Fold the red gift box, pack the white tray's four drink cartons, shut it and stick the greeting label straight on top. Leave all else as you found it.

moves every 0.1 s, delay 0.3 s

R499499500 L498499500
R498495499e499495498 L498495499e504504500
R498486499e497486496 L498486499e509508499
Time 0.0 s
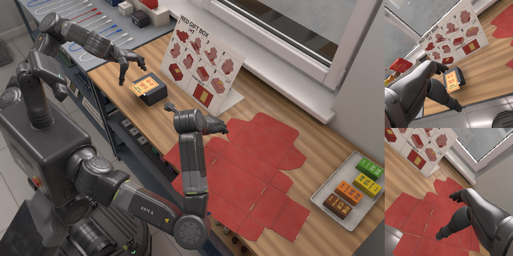C551 R507729423500600500567500575096t515488623i521606624m504606625r487607622l472604602e495723339 L436716490500600500433500426096t515512623i521394624m504394625r487393622l472396602e362686523

R497477499501500499500e496476496 L498478498501500499500e511508497
R498473500e496472496 L498474499e511505496
R498478500e497476498 L498479500500500500500e511507495
R500485501499500500500e498481499 L500486502e511511495
R500494502 L500495502e508512497
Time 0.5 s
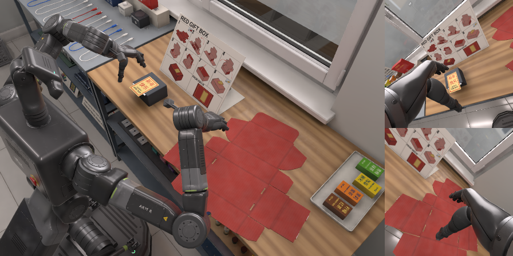C551 R507722422500600501567499575096t515488623i521606624m504606625r487607622l472604602e494716337 L436709489501600501433501426096t515512623i521394624m504394625r487393622l472396602e365688522

hold
hold
L499498500500500500500
hold
hold
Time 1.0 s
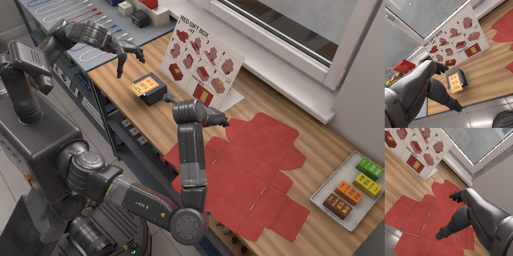C551 R507719423500600500567500575096t515488623i521606624m504606625r487607622l472604602e494711337 L436707490500600500433500425096t515512623i521394624m504394625r487393622l472396602e368692521

B499497500
B498492501
B496485502
B495478502
B493471503
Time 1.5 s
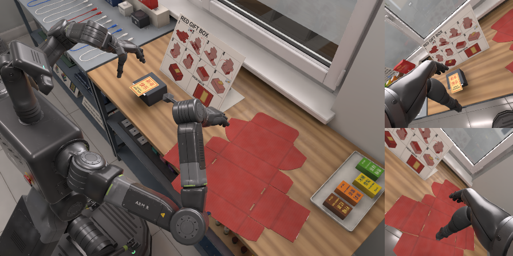C551 R507718422500600500567500575096t515488623i521606624m504606625r487607622l472604602e494711337 L436706490500600500433500425096t515512623i521394624m504394625r487393622l472396602e368692521

B491465504
B489459505
B488453505
R500499498 B488449505
B487444506
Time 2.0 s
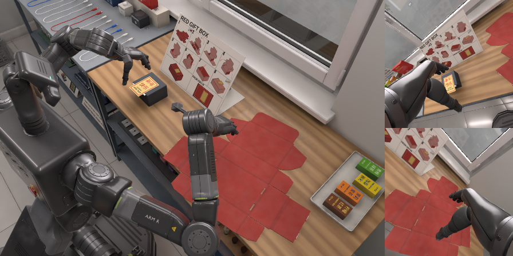C551 R517718410500600500566500576096t515488623i521606624m504606625r487607622l472604602e504711324 L445706477500600500434500425096t515512623i521394624m504394625r487393622l472396602e377692506

B485440506
B484438506
B484436507
B484435507
B484433507
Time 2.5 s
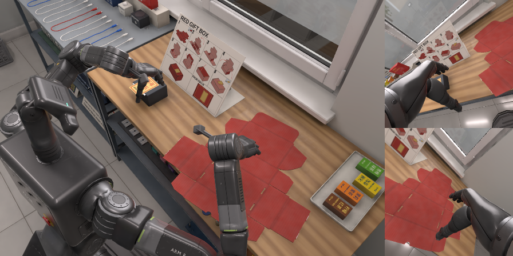C551 R532719390500600500564500577096t515488623i521606624m504606625r487607622l472604602e519711307 L459706456500600500436500423096t515512623i521394624m504394625r487393622l472396602e388692487

B484433507
B484435507
B484437507
R497498501500500500500 B485440507
B486442506
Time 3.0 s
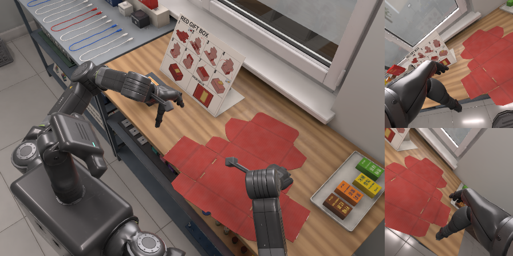C551 R555719362500600500562500578096t515488623i521606624m504606625r487607622l472604602e546711277 L480706426500600500438500422096t515512623i521394624m504394625r487393622l472396602e410692453

B487445505
B488449505
B489455505
B490461505
B491467504
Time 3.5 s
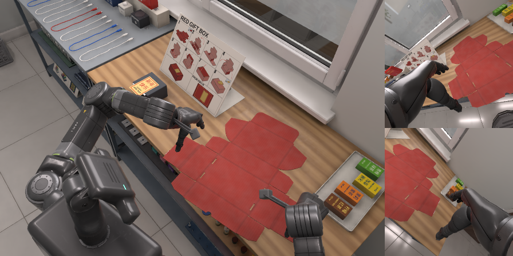C551 R573719342500600500560500580096t515488623i521606624m504606625r487607622l472604602e566711256 L496706403500600500440500420096t515512623i521394624m504394625r487393622l472396602e426692429

B493473503
B495480502
B497487501
B499494500
hold
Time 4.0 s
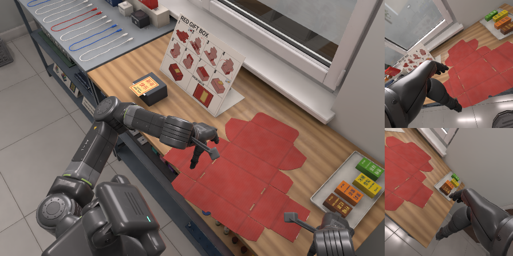C551 R583719330500600500559500581096t515488623i521606624m504606625r487607622l472604602e577711245 L506706390500600500441500419096t515512623i521394624m504394625r487393622l472396602e435692415

hold
hold
hold
hold
hold
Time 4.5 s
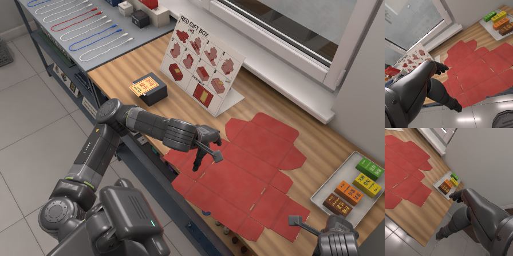C551 R583718330500600500559500581096t515488623i521606624m504606625r487607622l472604602e578711243 L506706390500600500441500419096t515512623i521394624m504394625r487393622l472396602e436692414

hold
hold
hold
R497500501501500501500
R494501505502500503500
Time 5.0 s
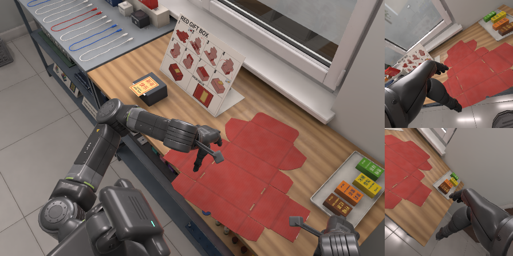C551 R584719329500600500559500581096t515488623i521606624m504606625r487607622l472604602e578711243 L507706390500600500441500419096t515512623i521394624m504394625r487393622l472396602e436692414

R489503510504500506500
R484504516506500509500e501503504
R479506519507500513500e501503503
R473507523509501517500e501504504
R468508526510501521500e501507506
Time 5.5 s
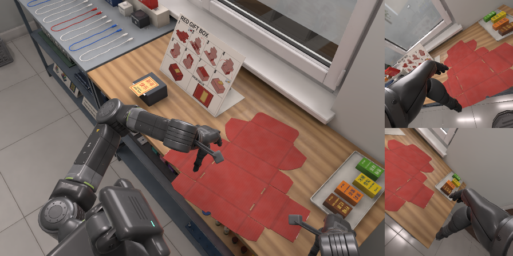C551 R580720333493600504559501581096t515488623i521606624m504606625r487607622l472604602e578712244 L507706390500600500441500419096t515512623i521394624m504394625r487393622l472396602e436692414

R462507529511502525500e501508507
R457506531511503529500e501509508
R452503531511505534500e500510509
R449500531510506539500e500512510
R447496530508507544500e500513510
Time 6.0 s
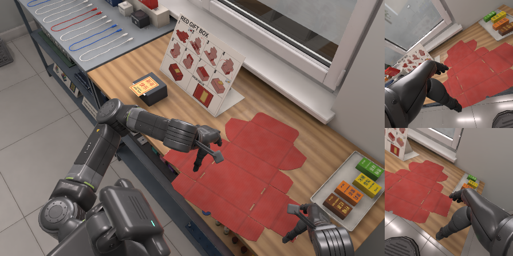C551 R566723344464591518559508580096t515488623i521606624m504606625r487607622l472604602e579714246 L507706390500600500441500419096t515512623i521394624m504394625r487393622l472396602e436692414

R447491529505508549500e500514512
R450486528502509553500e499515513
R454482527499510557500e499516512
R461480525495511561500e498517512
R468479525490512566500e497518512
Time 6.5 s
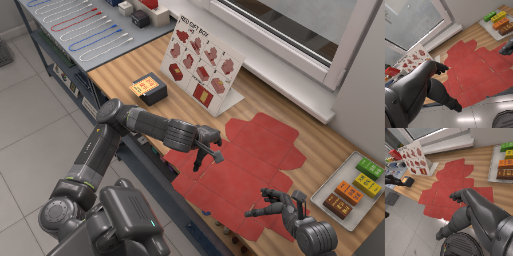C551 R540720359417545533552539576096t515488623i521606624m504606625r487607622l472604602e579720251 L507706390500600500441500419096t515512623i521394624m504394625r487393622l472396602e436692414

R478480525486511569500e496519513
R487485526482511571500e495520513
R497494526479511573500e494522513
R503503527476510575500e493522513
R508513526475509576500e492522514
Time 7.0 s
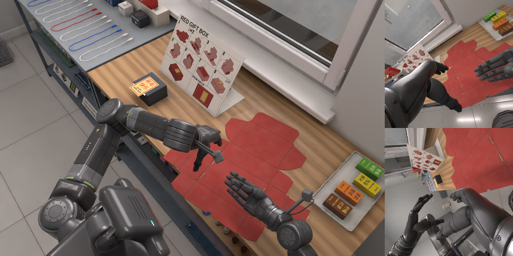C551 R525708372423460550498580561096t515488623i521606624m504606625r487607622l472604602e578728258 L507706390500600500441500419096t515512623i521394624m504394625r487393622l472396602e436692414

R510520525475509574500
R510525522476510570500e492519515
R507525517480510565500e492516517
R504522512484511559500e493513517
R502521508488512555500e493512518
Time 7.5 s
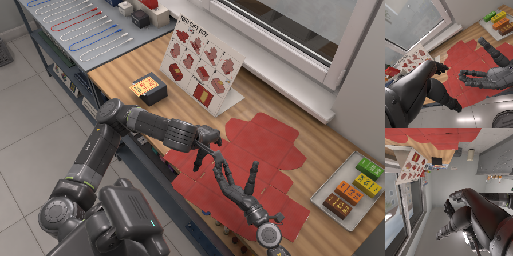C551 R532713387514446583415537538096t515488623i521606624m504606625r487607622l472604602e574740266 L507706390500600500441500419096t515512623i521394624m504394625r487393622l472396602e436692414

R499520504490512552500e493511519
R497522500491512550500e494510519
R495524496492512547500e494509519
R494526494492513545500e493508518
R492526491493514543500e492507518
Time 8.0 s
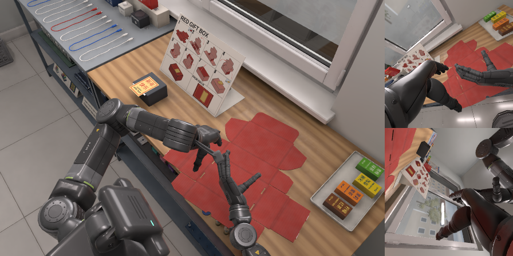C551 R535725391555495583419473552096t515488623i521606624m504606625r487607622l472604602e571745273 L507706390500600500441500419096t515512623i521394624m504394625r487393622l472396602e436692414

R490525488494515540500e492507518
R489525485495515537500e493507517
R489524484495515534500e493506517
R489523483495515531500e493505516
R489521482496515528500e493505515
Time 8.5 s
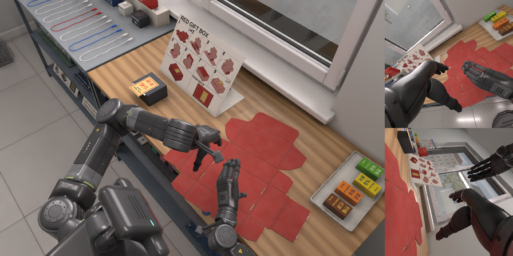C551 R531740386557546568467437570096t515488623i521606624m504606625r487607622l472604602e568749281 L506706390500600500441500419096t515512623i521394624m504394625r487393622l472396602e436692414

R490519481496515525500e493504514
R490516481497515522500e493504513
R491514482497514519500e493503512
R492512483498513516500e494503511
R493511484498512513500e495502510
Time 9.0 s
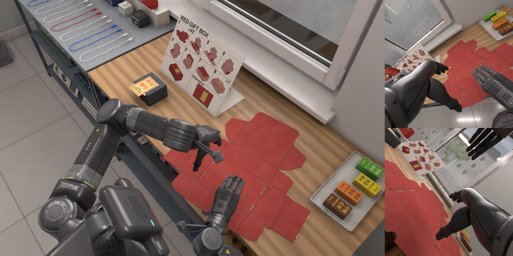C551 R526752377540576550520439577096t515488623i521606624m504606625r487607622l472604602e564752289 L506706390500600500441500419096t515512623i521394624m504394625r487393622l472396602e436692414

R494508486498510510500e496502509
R495506488498508508500e496501507
R496504490499507507500e497501505
R497503493499505505500e498501504
R498502495499503503500e499501503
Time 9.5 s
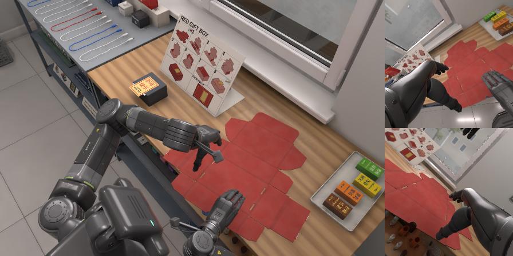C551 R523758370532585542544448573096t515488623i521606624m504606625r487607622l472604602e562753292 L506706390500600500441500419096t515512623i521394624m504394625r487393622l472396602e436692414

Re499500502
hold
hold
hold
hold
hold
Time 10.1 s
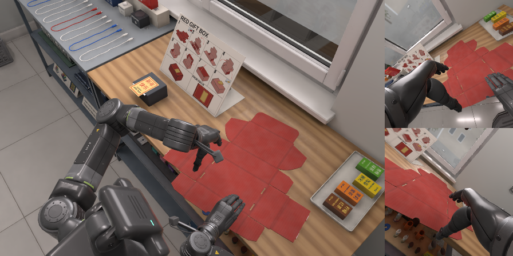C551 R522759367529588539552452571096t515488623i521606624m504606625r487607622l472604602e561753294 L506706390500600500441500419096t515512623i521394624m504394625r487393622l472396602e436692414

R499498499
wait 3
L503509505500507500500t500499500i500501500r500501500l500501500e489500503
L507519510501515500500i500501500r500502500l500501501e477502507
R499499499 L509527515501520500500t500493502i500504501m500503500e473509508
L509527515501521500500t500499501i500501501r500502500l500502501e478517507
L509526514501521500500l500501501e481522506
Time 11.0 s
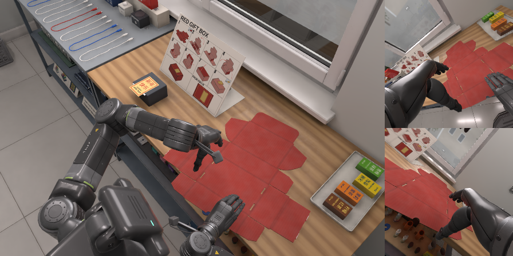C551 R522759367529588539552452571096t515488623i521606624m504606625r487607622l472604602e561753294 L508709391500600500434500425096t515511623i521396624m504394625r487394622l472397603e433692415

L509525513501521499500t500501500i500500501m500501500r500502500
L509525513501520499500m500501500r500501500
L509525513500520500500t500499500m500501500r500501500
L509525513500520500500t500494501i500503500m500501500r500501500l500501501
L509524513501520500500t500498500i500499500m500502500r500502500l501500500
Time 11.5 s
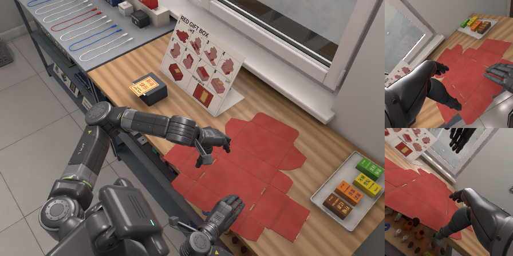C551 R522759367529588539552452571096t515488623i521606624m504606625r487607622l472604602e561753294 L513722399500600502413501451096t515509624i521398625m504397625r488397622l472398603e424701418

L509524513501520499500t500497500m500501500l500502501
L509524512501520499500t500494501i500499499m500503500r500502500
L509524513501520499500t500501500i500500499m500502500r500501500
L509523513501521500500t500497500i500498499r500502500l500501501
L509524513501521500500t500503499m500501500r500501500l500499499
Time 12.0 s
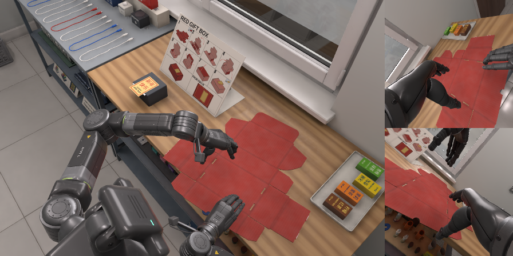C551 R522759367529588539552452571096t515488623i521606624m504606625r487607622l472604602e561753294 L517733404500600503402501479090t515505624i521400626m504399625r488399622l472399604e421709418

L509524512501520500500t500501499i500497498m500502500r500502500l500502501
L509525512501520499500t500502500r500501500
L509524513501520500500t500499500m500502500r500502500
L510525514501521500500t500499500
L510526514501521500500t500498500m500502500r500502500l501500500e519508495
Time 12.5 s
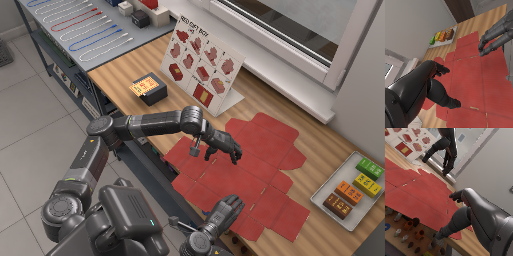C551 R522759367529588539552452571096t515488623i521606624m504606625r487607622l472604602e561753294 L521745411501600504401501513086t515504624i521404627m504402625r488401621l472402606e422716417

L510526514501521500500t500498500i500492498m500501500l501500500
L509524513501519500500t500489501i500497499m500503500l500499500
L506516508501513499500t499500500i500497498m500501500l499500500
Lt500502500i500501499
L500500500i500502499m500499500
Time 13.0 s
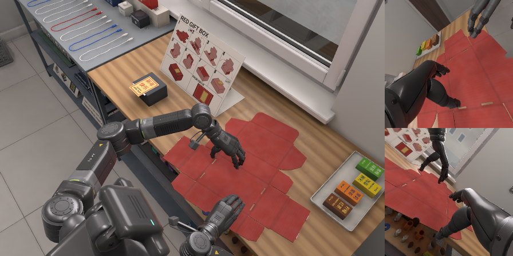C551 R522759367529588539552452571096t515488623i521606624m504606625r487607622l472604602e561753294 L526759419502600504412500548083t515500625i521400626m504404625r488403621l473403606e431721414

hold
Lt500501500l500498499
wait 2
L499498499
L499497499
hold
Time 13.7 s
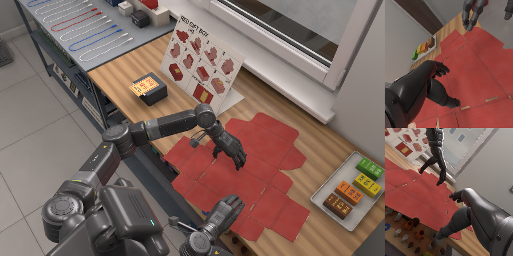C551 R522759367529588539552452571096t515488623i521606624m504606625r487607622l472604602e561753294 L527761420503600504415500552083t515502625i521404625m504404625r488403621l473405607e433722413

hold
hold
R499500499t500502501i500498501m500497500r500497500l500498501 L504511495500505501500
R499500498t500506502i500497501m500498500r500495500l500497502 L508523491500509501500
R499501498t500501501i500498501m500498500r500498500l500499500 L508531491500508500500
R499501498t500505501i500494501m500495500r500495500l500499501 L503529496
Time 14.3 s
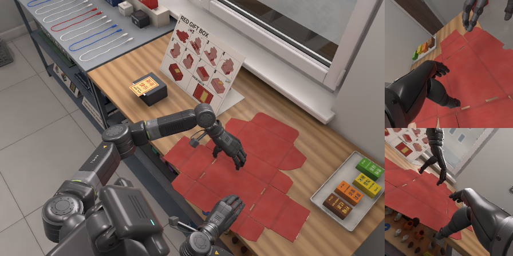C551 R522759367529588539552452571096t515488623i521605624m504606625r487606622l472604603e561753294 L527761419503600504416500554083t515502625i521404625m504404625r488403621l473405607e434722413

R498501498i500495500l500497502 L499523499
R498501498t500506500i500498500m500495500r500495500l500496502 L499518500
R498501497i500503498m500495500r500497500 L500514499
Rt500504500i500502498m500495500r500495500l500496502 L500513499
R499501498i500500499m500499500r500498500l500499500 L499513500
